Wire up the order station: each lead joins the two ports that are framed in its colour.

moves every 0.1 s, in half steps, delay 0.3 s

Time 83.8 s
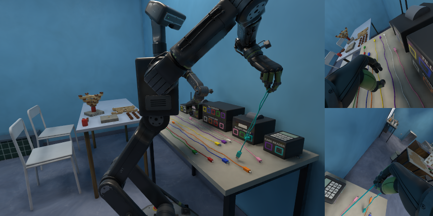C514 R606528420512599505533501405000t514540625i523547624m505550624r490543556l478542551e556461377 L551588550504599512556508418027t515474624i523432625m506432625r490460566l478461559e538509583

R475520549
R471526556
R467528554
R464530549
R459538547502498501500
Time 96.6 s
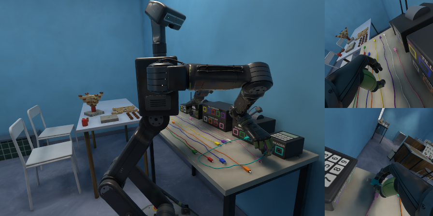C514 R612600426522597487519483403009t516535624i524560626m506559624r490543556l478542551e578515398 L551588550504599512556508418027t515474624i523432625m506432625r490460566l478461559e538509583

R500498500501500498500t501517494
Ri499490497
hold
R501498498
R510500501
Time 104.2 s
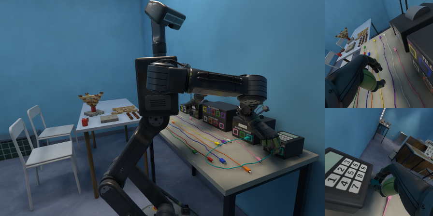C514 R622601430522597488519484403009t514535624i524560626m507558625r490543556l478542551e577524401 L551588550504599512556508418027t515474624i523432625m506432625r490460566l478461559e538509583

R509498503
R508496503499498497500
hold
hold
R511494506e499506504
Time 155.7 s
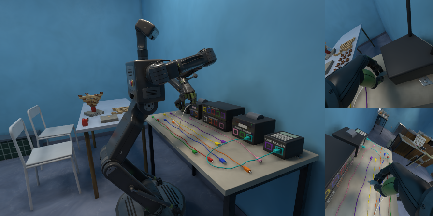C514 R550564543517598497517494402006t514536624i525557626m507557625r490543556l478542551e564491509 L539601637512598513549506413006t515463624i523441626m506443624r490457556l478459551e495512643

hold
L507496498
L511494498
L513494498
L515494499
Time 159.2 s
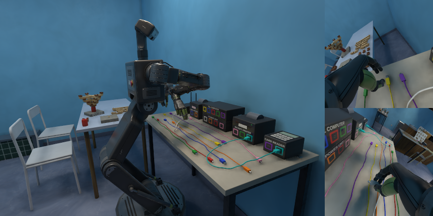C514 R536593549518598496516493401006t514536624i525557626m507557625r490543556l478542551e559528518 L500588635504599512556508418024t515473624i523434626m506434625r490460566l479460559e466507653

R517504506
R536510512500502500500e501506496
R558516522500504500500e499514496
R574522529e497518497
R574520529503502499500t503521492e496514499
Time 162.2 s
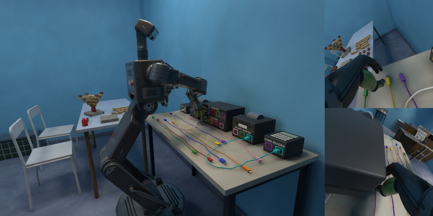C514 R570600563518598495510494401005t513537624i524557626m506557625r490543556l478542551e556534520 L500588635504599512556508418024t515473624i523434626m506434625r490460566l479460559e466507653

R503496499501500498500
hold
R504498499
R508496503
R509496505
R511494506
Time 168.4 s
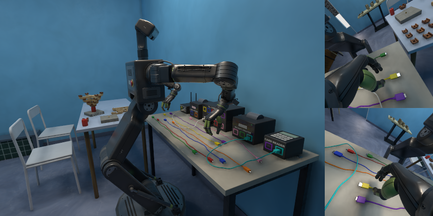C514 R568595478502599486402500483026t515526624i524567625m506567625r490540566l479539560e566512435 L501597628492599512583500555026t515474624i524433626m506433625r490460566l479460559e467514653

R502530494 L496530507
R499522497 L498522499
R497514497 L496514499
R497506497 L496508499
R498502499 L498504499
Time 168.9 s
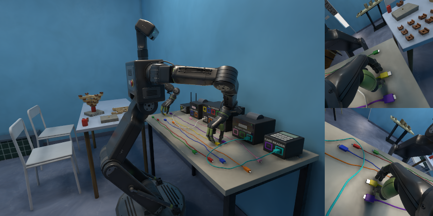C514 R570605475502599486402499481026t515526624i524567625m506567625r490540566l479539560e566517437 L499607633492599512583500555026t515474624i524433626m506433625r490460566l479460559e467517653

hold
hold
Rt500505500i500496500m500495500 Lt500495500i500505500m500503501
R498500499
Ri500496500m500495500 Li500506500m500504501
Rt500504500i500495500m500495500 L500502500t500496500i500506500m500505500
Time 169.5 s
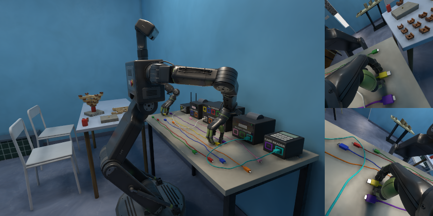C514 R570607475502599486402499481026t515526624i524567625m506567625r490540566l479539560e566518438 L499608633492599512583500555026t515474624i524433626m506433624r490460566l479460559e468518653

Rt500503500m500495500 Lt500496500i500506500m500505500
Rt500504500i500495500m500495500 Lt500496500i500506500m500505500
Rt500499500i500499500m500498500 Lt500501500i500501499m500504500
R500500500t501509497i499496498m500497498r500500499l500500499 Lm500504501
Rt502519494i498492497m499493497r500500497l500500497 Lm500504501
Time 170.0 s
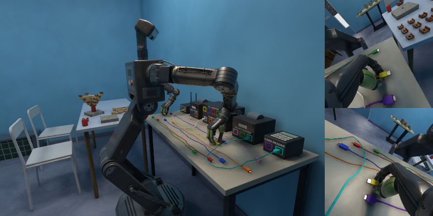C514 R570607475502599486402499481014t515532624i524561625m507560625r490540566l479539560e566518438 L499608632492599511583501555014t515468624i524440626m507438625r490460566l479460559e468518652

Rt503526490i498488496m499490495 Lm500504501
Rt502521492i498489496m499491496r500500497l501500497 Lm500505500
Rt502522491i498487495m499490495r500500497l501501498 Lm500506500
Rl501501498 Lt500497499m499501499
Rt503523491r500500497l500500498 Lt501487497i499504499m499504498r500500499l500500499
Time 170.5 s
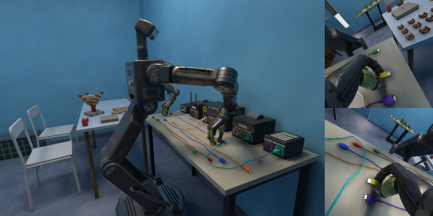C514 R570607475502599486402499481010t515534624i523560625m506558624r490540563l479539558e566518438 L499608632492599511584501555013t515470625i524441625m507443625r490460566l479460559e468518652

Rm500489496r500500497l500500498 Lt502477493i498509497m499508496r500500497l500500497
Lt503473490i498512496m499512494
R498496499t503524490m500489495r500501497l500501498 L500500500r500500497l501499497
R498488499 L500492500t502475490r500500497l501499498
R500476500 L498482499t502475490m499512494l501499498
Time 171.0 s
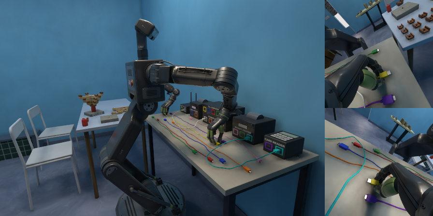C514 R570607475502599486402499481009t515535624i523560625m505558624r491540560l479540554e566518438 L499608632492599511584501555010t515468624i524441625m506444625r490460565l479460558e468518653

R498458506500498500500i498486496r499501499l500501498 L498466499i497513495r500500497l500500498
R494442513500492500500e504468501 L500452500500504500500
R490426528498482499500e511460516 L501436503500516500500t502475490m499513494r500499497l500500498e495474503
R487414546498472499500t503525490i497486494r500502499e516464529 L501424504501526503500e501462503
R488408555498468499500 L505418504501532503500
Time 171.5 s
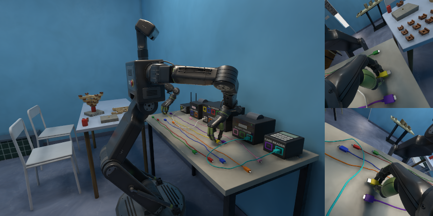C514 R570602475502599486402499480009t515535624i524560625m506557625r490541557l479541552e566516436 L499605633492599512583500555009t516467624i524441625m507445625r490460561l479459554e466517653

R487412557497466501500 L505420504501534503500t502474490r500499498l500499498
R486414559497466501500 L505422504502534501500
R484422560498464499500 L504428506502532501500
R481438568498464499500 L504436506501532503500i498514495r499499499
R481452576497464501500e515458592 L505446504501532503500t501481494i499510497m498510496e508470496
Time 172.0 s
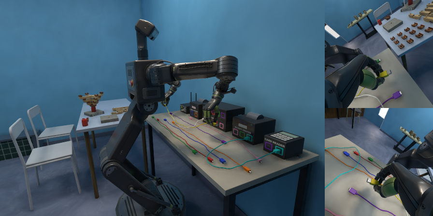C514 R568580488506599486410499456009t515535624i523560626m506557625r490543556l478542551e569505444 L501585634494599514594501534009t516467624i523441625m507445625r490459558l479459552e464509654

R481472580497464501500e508456606 L507454504501534503500r499499499e510464497
R482490585498462499500e504476607 L506462506501534503500e510472497
R480498584500462500500e497484609 L506478506501532503500t501480493i498511496
R479498581500464500500e487478606 L508492507502532501500m499510495
R480498578500464500500e483490600 L508498507502532501500
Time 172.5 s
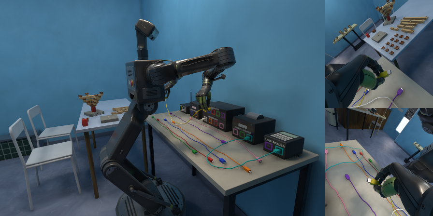C514 R563564508510599487431498428009t515535624i523560626m506557625r490543556l478542551e573494466 L502568636498599516600501502009t516467625i524441626m506445626r490458556l478458551e464501653

R483498576500464500500e480500590 L507498504502532501500t502478492m499511494
R483502575500464500500 L506498502502534501500
R482504572498462499500 L506496502501534503500
R483512570498462499500 L507496504501532503500t502477492i498512496
R483522568500462500500e480550565 L507498504502532501500m500512494
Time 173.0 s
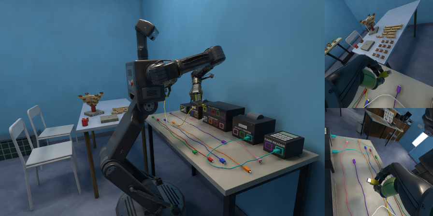C514 R559564531514598490460497408009t515535624i523560626m506557625r490543556l478542551e570491494 L505566638502599517596503471009t516467625i524441626m506445626r490457556l478458551e465499653

R485538563500464500500e486580552 L505498504502532501500t502476491
R487552557500464500500e481586549 L505498504502534501500i497513495
R498554550500466500500e478576539 L505498504502534501500t502475490e490506499
R509546541501472498500e480558529 L503496503502532501500
R522530529501484498500e485534518 L504496501500528500500t502474490m499513494e485496501
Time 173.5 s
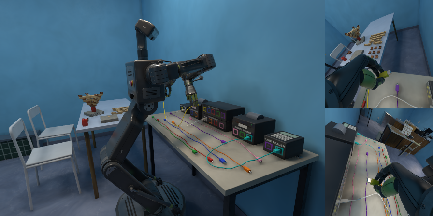C514 R555570551517598494495495400009t515535624i523560626m506557625r490543556l478542551e564501513 L507566640506598517582505443009t516467625i524442626m506446626r490457556l478458551e464499653

R532518517 L504500501499524502500i498514495
R528510510 L500500500502520501500
R519498506 L501492498503514499500t501476491i498512495m497512494
R508500501 L499498497t501479493i497511496m497511495
hold
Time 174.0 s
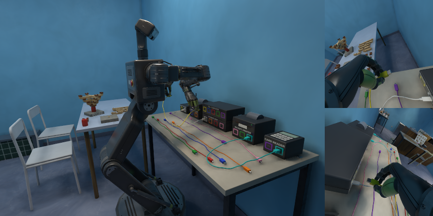C514 R559582562518598496515493401009t515535624i523560626m506557625r490543556l478542551e560515521 L509566642509598515562506422009t516467625i524442626m508446626r490457556l478458551e460499653

L499498497500500500500
hold
hold
hold
hold
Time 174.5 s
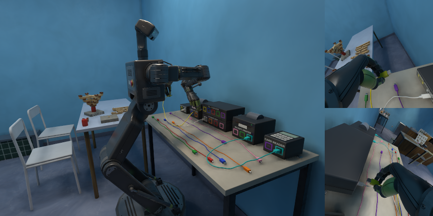C514 R562582563518598497515494401009t515535624i523560626m506557625r490543556l478542551e559515521 L509566642511598515557506418009t516468625i523442626m507446626r490457556l478458551e459499653

R499498496
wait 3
R507500498500496500500e501510498
R515500499500492500500e501510496
R521500501500494500500e501508498
R522498503e497508501
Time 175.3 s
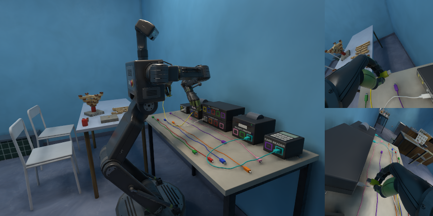C514 R562582563518598497515494401009t515535624i523560626m506557625r490543556l478542551e560515521 L509566642511598515557506418009t516468625i523442626m507446626r490457556l478458551e459499653

R518500504e496506505
R513496504501498498500
R506496502
R501492503
R501494503
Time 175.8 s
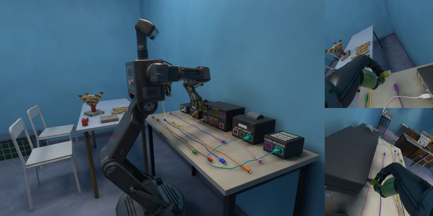C514 R567582564518598497519494402009t515535624i523560626m506557625r490543556l478542551e560517520 L509566642511598515557506418009t516468625i523442626m507446626r490457556l478458551e459499653

R501494503
R502496501
R503498499
R505498497
R509498499
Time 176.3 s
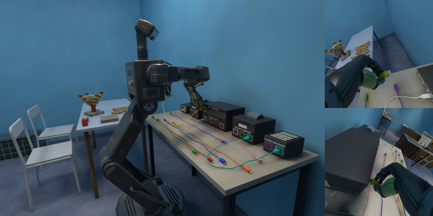C514 R568581565518598498520494402009t515535624i523560626m506557624r490543556l478542551e559516521 L509566642511598515557506418009t516468625i523442626m507446626r490457556l478458551e459499653

hold
hold
hold
hold
R504496501
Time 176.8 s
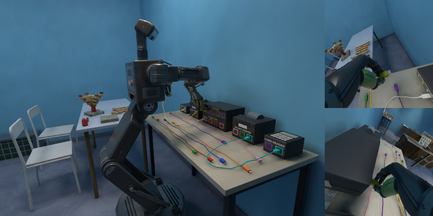C514 R569582565518598498520494402009t516535624i523560626m506557624r490543556l478542551e559516521 L509566642511598515557506418009t516468625i523442626m507446626r490457556l478458551e459499653

R507494504
R509494505
R513494506 L501498498
R516494510
R518496510
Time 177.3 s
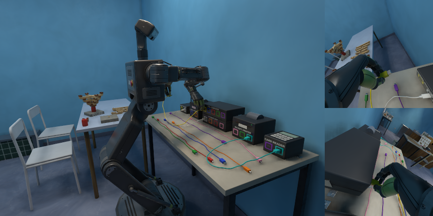C514 R569581566518598497520494402009t516535624i523561626m505557624r490543556l478542551e559516522 L509566642511598515557506418009t516468625i523442626m507446626r490457556l478458551e459499653

R519496506
R520496503e501502496
Re503506499
R523496501
hold
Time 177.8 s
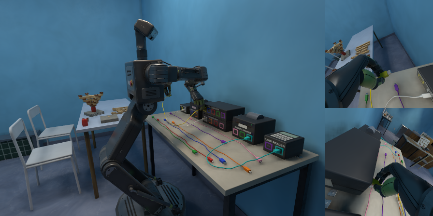C514 R569581566517599497519493402009t516536624i522562626m505558624r490543556l478542551e558516523 L508566641511598515557506418009t516468625i523442626m507446626r490457556l478458551e459499653

hold
hold
hold
R504496499501500498500t503523491 L499508497
R497498495500500500500t502516494i499489496m500493497r500499502l500499501 L493520496e502502501
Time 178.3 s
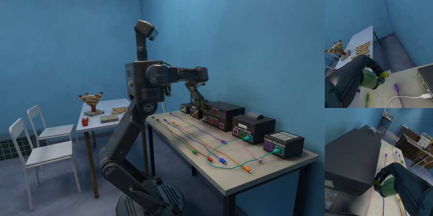C514 R571581566517599497520493402009t515536624i523562626m505558624r490543556l478542551e558517522 L508566642511598515557506418009t516468625i523442626m507446626r490457556l478458551e459500653

Rt500501499i501499499m501503500r500498505l501499503 L487532494
R497496497t499491500i501506499m501510501r500496507l501498507 L484538490
R493488496t500490501i501507500m501511502r500498508l500498505 L480542489
R489478494t500489501i500507500m501510502l500499503e501480503 L480542489
R481472487t500495500i500503500m500504500l500500502e505466497 L482542490e504518501
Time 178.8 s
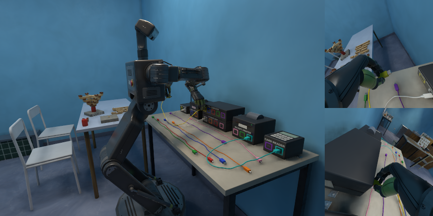C514 R571581566516599496520493402010t515535624i523562626m505558624r490542557l478541552e559517522 L507570641511598515557506418009t516468625i523442626m507446626r490457556l478458551e459500653

R468468476t500499500m500500499r500500502e510464489 L482542492e506510502
R457474452i500499500r500500501e521470469 L482542492t501477492i498512496m498511494
R451488426499502502500m500499500l500500502e531484453 L482542490t501478493i498511496m498510495
R469494409e533472441 L486536491
R496498399499502504500e530448436 L487532494e504518501
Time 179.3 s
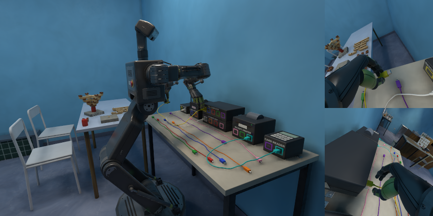C514 R566576564517598497520494402029t515525624i524569625m506569625r490540566l478539558e560510520 L503583639511598515557506418009t516468625i523442626m507446626r490457556l478458551e460505654

R514498397e524434434 L487524494e502510501
R524494398499502504500e519434432 L493512496500502500500t501477492i499512496m499511495
R526500397e520462422 L495508496
R524498398497502501500e521480414
R520498397497502501500e515484412 Lt501476492m499512494
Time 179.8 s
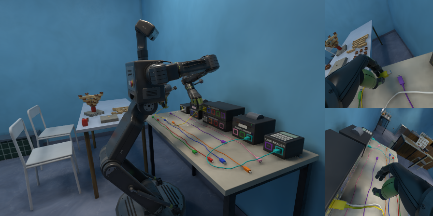C514 R561574540516599497519494402028t515525624i524568625m506568625r490540566l478539560e568499504 L499593638511598515557506418009t516468625i523442626m506446626r490457556l478458551e463509654

R514498397e510486408
R509498398499502502500 Lt502475491i497513495
R506500396
R503504398497502501500 Lt502474490m498513493
R503508398497502501500 Lt502473490
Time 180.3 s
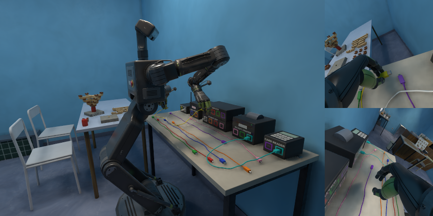C514 R567574512514599496518493402028t515525624i524568625m506568625r490540566l478539560e573492480 L498594637511598514556506417009t516468625i525442626m507446626r490457556l478458551e462510654

R502518401e484520397 Li496514495m498514493
R500530407499502502500e480526409
R500540420e481524432 Lt502472489
R501542435497500501500e482536441 Li497515494m502513493
R498536455e485544451 Lt503471489
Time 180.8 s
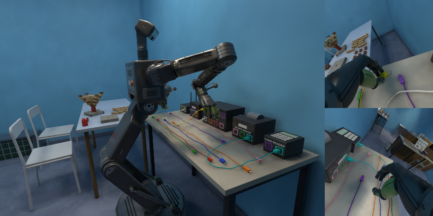C514 R568577485512599495517493402028t515525624i524568625m506568625r490540566l478539560e570493452 L498594637511598514556506418008t515468625i525442626m505446626r490457556l478458551e462510654

R499526472 Lt503470488m501514492
R499514485
Lt500476492i498512496m496511495r500499500
R498498499500502500500
hold
